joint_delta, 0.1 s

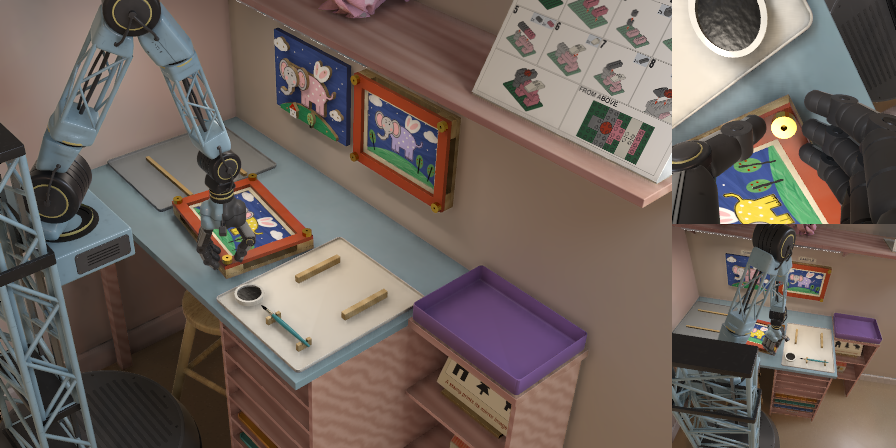R joints 42 22 16 144 -23 15 -146, 398 -167 70, 0 0 -100, -80 60 0, 35, tips 0 -30 176, 30 28 178, 0 28 178, -30 28 178. Torso joints 474. Base. Camera -567 -1775 1482, 52 63 -58, 77 -64 0

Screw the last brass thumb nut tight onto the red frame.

R500500500500501500501495t500504500i500496500m500496500r500497500
